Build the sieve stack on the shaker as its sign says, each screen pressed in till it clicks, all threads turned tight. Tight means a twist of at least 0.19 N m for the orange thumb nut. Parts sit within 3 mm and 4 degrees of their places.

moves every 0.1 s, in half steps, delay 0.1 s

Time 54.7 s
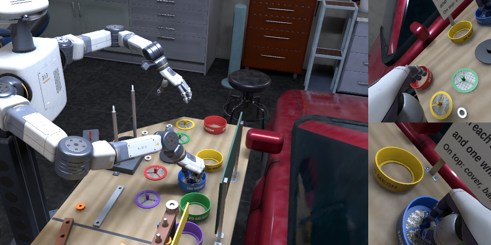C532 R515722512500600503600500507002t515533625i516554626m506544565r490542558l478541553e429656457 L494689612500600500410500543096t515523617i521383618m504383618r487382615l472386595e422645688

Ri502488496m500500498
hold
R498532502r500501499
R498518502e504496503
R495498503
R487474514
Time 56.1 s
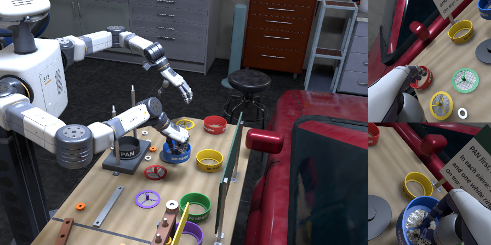C532 R499699529499600502600501507001t515533625i516554626m506545565r490542557l479541552e430644456 L495690612500600500410500543096t515523617i521383618m504383618r487382615l472386595e422646688

R426450557t501513496i502487495
R422460554
R419470551r500500499e513478519
R413484546i502488495e514482523 L500500500
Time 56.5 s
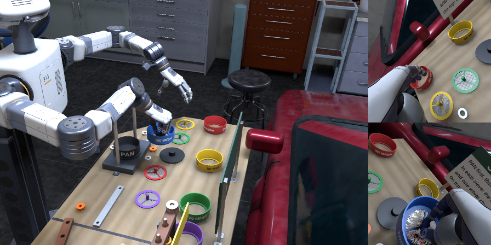C532 R483688541500600501600500507001t514534625i516554626m506545563r489543556l478541551e432639459 L494690612500600500410500543096t515523617i521383618m504383618r487382615l472386595e422646688

R408500543498500500500e517492530
R408522533e515510527 Le500498500
R414536524e514520523
R428546512e509526518 Le500494500
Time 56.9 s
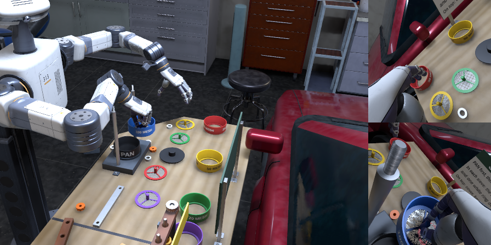C532 R463688550500600500600500507001t514534625i516554626m506545563r490543556l478541551e435638465 L494690612500600500410500543096t515523617i521383618m504383618r487382615l472386595e422645688

R442550505t502508498i502491497
R461542501t501505498i501494498m500500501r500500501
R476534497m500500502r500499502l501500501
R488518498i501493498l501499502
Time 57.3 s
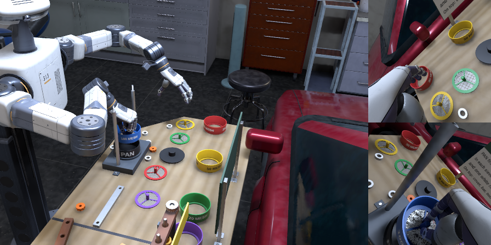C532 R451698552500600500600500507001t515533625i517555626m506545563r490543556l478541551e437644467 L494690612500600500410500543096t515523617i521383618m504383618r487382615l472386595e422645688

R496506499m500499502r500499502
hold
hold
R505510495504500499500
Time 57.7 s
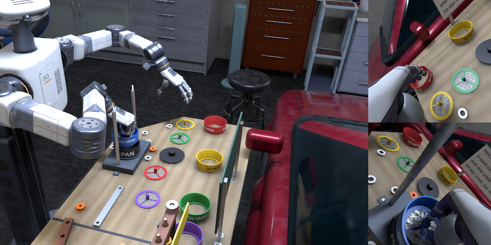C532 R449700552500600500600500507002t515533624i517554626m506544566r490542559l479540553e437645467 L494690612500600500410500543096t515523617i521383618m504383618r487382615l472386595e422645688

R508522491511500498500
R506524491
R503520496
R502514502
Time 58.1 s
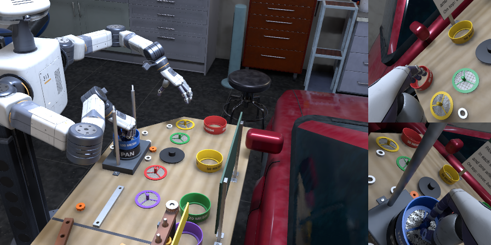C532 R450704551500600505600499507001t515533624i517554626m506544566r490542559l479540553e434649464 L494690612500600500410500543096t515523617i521383618m504383618r487382615l472386595e422645688

R501512504
R500506502
hold
Rt502508498i501493497
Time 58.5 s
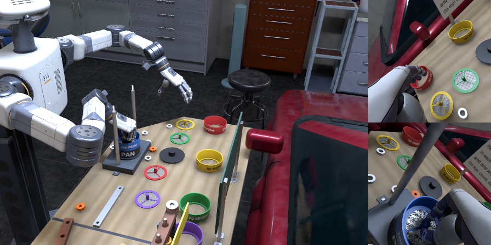C532 R451706551501600505600499507002t515533624i517554626m506544566r490542559l479540553e434650464 L494690612500600500410500543096t515523617i521383618m504383618r487382615l472386595e422645688

Rt502510498i501492497
R500500500t502511497i501490496m500501498r500501499l500501499
R500492500t502512497i502489496r500501498
R500482500t502511497i502490496m500501498l500501498e502482498
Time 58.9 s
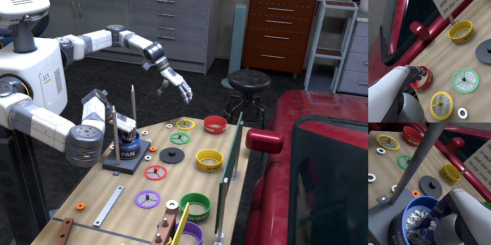C532 R450706551501600505600499507001t515533624i516554625m506544565r490542558l478541553e434650464 L494690612500600500410500543096t515523617i521383618m504383618r487382615l472386595e422645688

R500474500t501507499i501493498l500500499
R500474500t501506499i500494498m500500501r500500501l500500501
R500484500m500499502
Rr500499502l501499502
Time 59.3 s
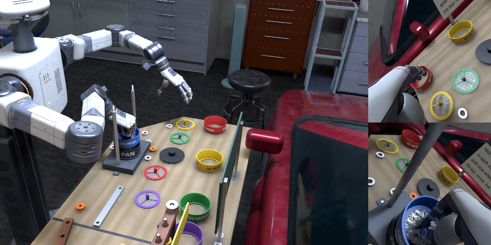C532 R450701551501600505600499507002t515533625i516555626m506545565r490543558l478541552e435647464 L494690612500600500410500543096t515523617i521383618m504383618r487382615l472386595e422644688

hold
hold
R500510498500500502500
R500520498501500504500
R500524498
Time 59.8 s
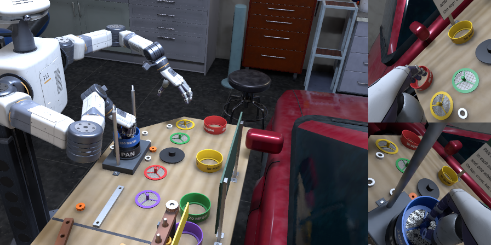C532 R450701551500600505600500507001t515533625i516555626m506544566r490542559l479540554e435647464 L494690612500600500410500543096t515523617i521383618m504383618r487382615l472386595e422644688

R500520500
R500514502
R499510504
R500506502
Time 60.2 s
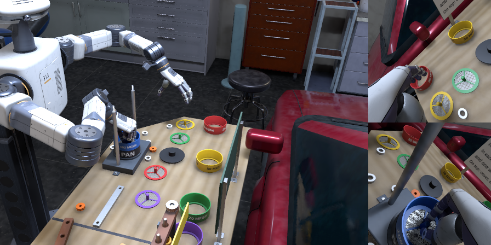C532 R450706551499600505600501507001t515533625i516555626m506544566r490542559l479540554e434650463 L494690612500600500410500543096t515523617i521383618m504383618r487382615l472386595e422644688

Rt501508498i502492497
Rt501509498i502491497r500500499l500501499
Rt501510497i502490496m500500499r500501498
R500502500t501512497i502488496m500501498l500501498
R500494500t501513496i502487495r500501498
R500484500m500501498
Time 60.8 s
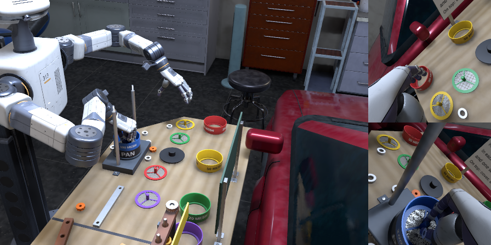C532 R450706551499600506600501507001t515533625i517554626m506544565r490542558l478541552e434650464 L494690612500600500410500543096t515523617i521383618m504383618r487382615l472386595e422644688

R500474500t501511497i501489496
R500474500t501507498i500493497
R500484500t501506498i500494498m500499501r500500501l500500501e502484500
Rm500499502r500499502
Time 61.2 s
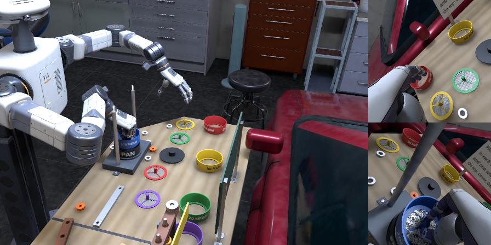C532 R450702551499600505600501507001t515534625i517554626m506545563r490543556l478541551e434648464 L494690612500600500410500543096t515523617i521383618m504383618r487382615l472386595e422644688

Rm500499503l501499502
hold
R500502500
R498510498500500498500
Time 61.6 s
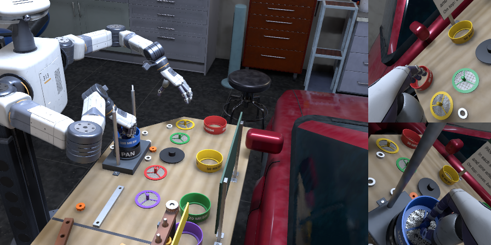C532 R450701551499600505600501507001t515533624i516555626m506544566r490542558l479541553e435646464 L494690612500600500410500543096t515523617i521383618m504383618r487382615l472386595e422644688

R498518498
R498520498
R500518498
R500516500
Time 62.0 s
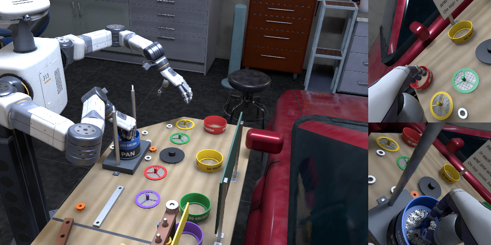C532 R450704551500600506600500507001t515533624i516555626m506544566r490542559l479540553e434648463 L494690612500600500410500543096t515523617i521383618m504383618r487382615l472386595e422644688

R499512504
R499506504
R500506502500500500500t501507498i501493497
Rt501509498i501491497m500500499
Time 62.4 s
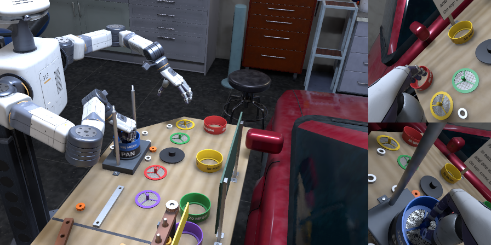C532 R450706551500600506600500507001t515533625i516554626m506544566r490542559l479540553e434650464 L494690612500600500410500543096t515523617i521383618m504383618r487382615l472386595e422644688

Rt501510497i501490496m500500498r500501499l500501499
R500504498t502512497i502488496r499501498l500501498
R500494498t502513496i502487495m500501498
R500484500500500500500
R500474500t502511497i502489496r500501499
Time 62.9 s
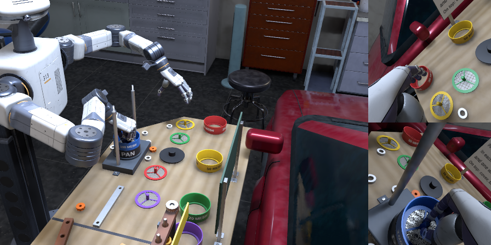C532 R450705551500600506600500507001t515533624i516554626m507545564r490543557l478541552e434650463 L494690612500600500410500543096t515523617i521383618m504383618r487382615l472386595e422644688

R498474500t501507499i501493498r500500499
R498484500t501506499i501494498m500499501r500500501l500500501
Rm500499502r500499502
Rl501499502
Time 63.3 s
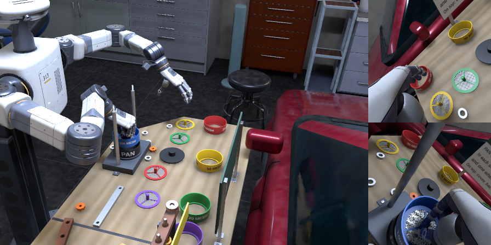C532 R450701551500600506600500507002t515533625i516554626m507545564r490543557l478541552e434648463 L494690612500600500410500543096t515523617i521383618m504383618r487382615l472386595e422644688

Rm500500502
hold
R502508500500500502500e502496502
R502516500501500504500
R502520500501500504500
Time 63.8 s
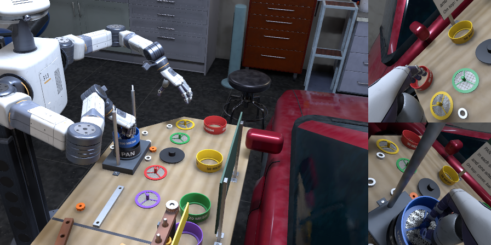C532 R450702551500600506600500507002t515533625i516554626m507544566r490542559l479540553e434647463 L494690612500600500410500543096t515523617i521383618m504383618r487382615l472386595e422645688

R500520498
R500514500
R500510500
hold
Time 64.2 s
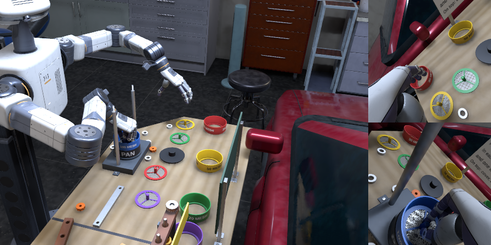C532 R450705551498600506600502507002t515533625i516554626m507544566r490542559l479540553e434649463 L494690612500600500410500543096t515523617i521383618m504383618r487382615l472386595e422645688

hold
Rt501508498i501493498
Lt500499500i499502501m500507502r500502501
Rm500500499 Lt500496503i497505504m500530500r500518503l500508505
Lt500492505i495509505m501563480r501561492l503538512
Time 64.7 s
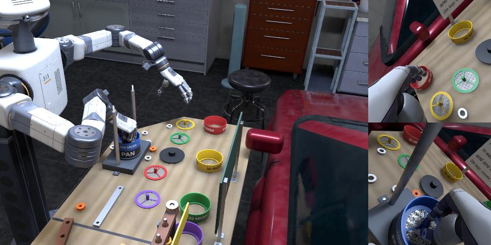C532 R451706551498600507600502507001t515533625i516554626m507544566r490542559l479540553e434650463 L494690612500600500410500543096t515523617i521384618m504387620r487384615l472386595e422645688

Lt501490505i495510504m502562459r502572464l506567494
Lt500492503i497508503m503537462r503550452l506563463
Lm502512476r502518465l504534455
Lm501503491r501503486l502508473
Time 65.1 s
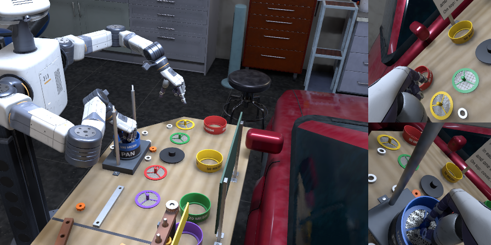C532 R451706551498600507600502507001t515533625i516554626m507544566r490542559l479540553e434650463 L494690612500600500410500543072t516513623i516397625m506455581r489458577l478460578e422645688

Lm500501495r500501496
Ll501500498
Rt501509497i502492497r500500499l500501499 Lr500500498
Rt501511497i502490496m500500499 Lr500500498l500500498
Rt501512497i502489496m500500498r500501498l500501498 Lr500500498l500500498
Rt501513496 Lr500500498
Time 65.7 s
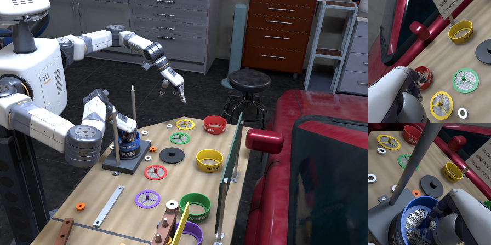C532 R451706551498600507600502507001t515533625i517554626m507544565r490542558l478541552e434650463 L494690612500600500410500543071t515512623i516396624m506456574r490460568l479461561e422645688

Ri502488495m500501498 Lr500500498
Rr500500499
Rt501507498i501493498 L498502498500502500500t500484502i500511501
R500498500t500501500i500499500m500499501r500500501 L495504495t500482502i500512501
R500496500t500498500i499502500r500500501 L492508490500502500500t500485501i500513500
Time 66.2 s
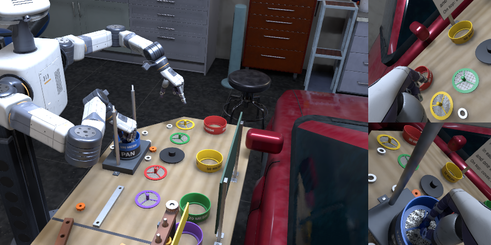C532 R451706551498600506600502507002t515533625i517554626m507545563r490543556l478542551e434650463 L494690611500600500410500544066t515509624i515399625m506456574r490460566l479461560e422645688

R500496500t500496500i499504500 L489512484500504500500t500489500i500511500
Rt500492499i499511499m500500502r500499502l500499501 L486516479t500488500i500512500
Rt500494499r500498503l500499504 L484518478500504500500t500487500i500512500
R500490500t500499500i499507500m500499507r500498504l500499503 L482520478500504500500t500490500i500511500
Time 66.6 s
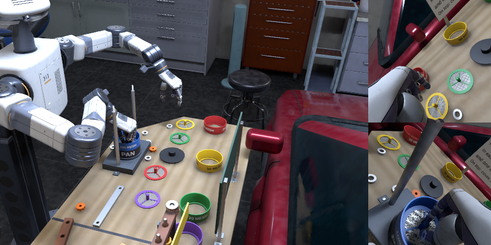C532 R450705551498600506600502507008t515529625i516559626m507544564r490542558l478541551e434649463 L492692608500600500411500546038t515489625i516416626m506456574r490460566l479461560e423646688

R500472500i499502500r500497504l501499505 L482520478500504500500t500498500i500503500
R502452500m500501504r500498503 L480520478t500501500i500503500
R502434500498502500500m500500502r500500502l501499504e506456503 L480520478500502500500t500499499i500504499
R510418502498506500500t500501500m500500502r500500502e509442508 L480520476500502500500t500491498i500511498m500500498r500499498l500499498
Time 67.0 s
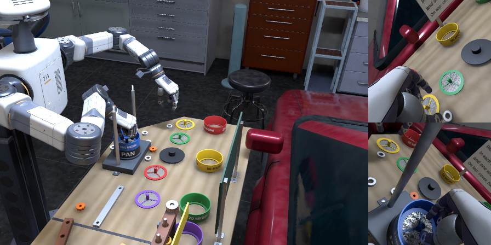C532 R451700551498600506600502507012t515527625i515566625m507544571r490539563l479540557e434646463 L488696604500600500412500548027t515482625i516425626m506456574r490460566l479461560e424648687

R528406501498510500500m499499503 L480520476t500497500i500502500m501500500r500499500l500499500
R547412487498510500500m499500502r500500502l500500501 L482522478500502500500t500492499i500506499m500500499r500500499l500500499
R561430459498510500500r500501501 L482520478t500502501i499496501m500500501r500500501l500500501
R559454430500508500500r500501501 L481520474500502500500
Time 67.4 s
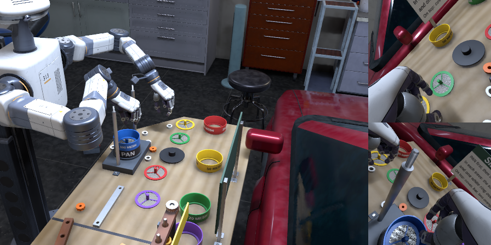C532 R456681550499600505600501501011t515528625i515566625m506543573r490539565l479539559e435635464 L484701599500600500413500549018t515476624i516431625m507456573r490459566l479461559e425649685

R545476407500506500500m500500501 L481520474m500500501
R529492394498506500500e437500418 L483520474t500502500
R517502391e426504418 L480520476
R509508392498502500500e418510419 L482518476
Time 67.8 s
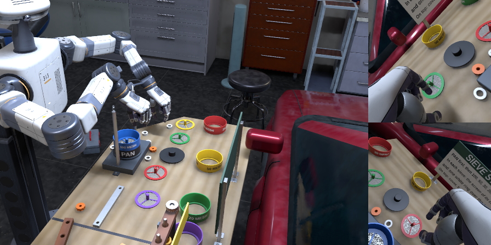C532 R466675532499600504600502495011t515528625i515566625m506543574r490540566l479539560e424633449 L480705593500600500413500550021t515478624i515428625m506456574r490459566l478461559e428652683

R501514390498500500500e411512425 L482518476500498500500
R497518389 L481520474
R493520389498498500500 L480520476500498500500
R493522391496496499500 L483518474500496500500
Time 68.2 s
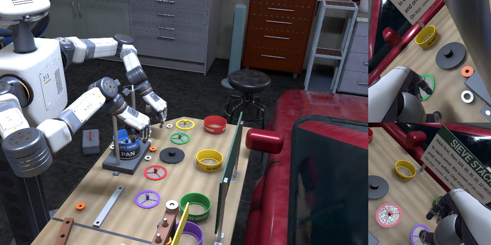C532 R467677508499600503600501495011t515528625i515566625m506543574r490540566l479539560e405635433 L476709588500600500413500549022t515479624i515428625m506456574r490459566l478461559e430656680

R490526394496496499500 L482518476500496500500
R490528394498494500500 L483518474500496500500
R491530392498492500500 L483518474500496500500
R491530398498492498500 L483518474500496500500
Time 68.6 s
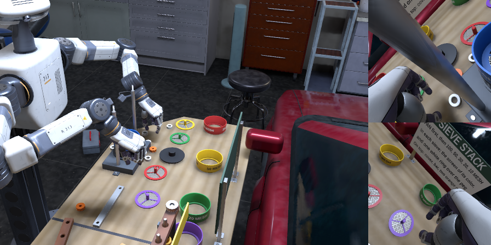C532 R465683485499600501600501499011t515528625i515566625m506543574r490540566l479539560e383639423 L472713583500600500412500547022t515479624i515428625m506456574r490459566l478461559e433660676

R493528411498492498500 L486516479
R497522430498492500500 L489512484500498500500
R500514449498494500500 L492510488500498500500
R503506466500496500500 L495506493500498500500e506502491
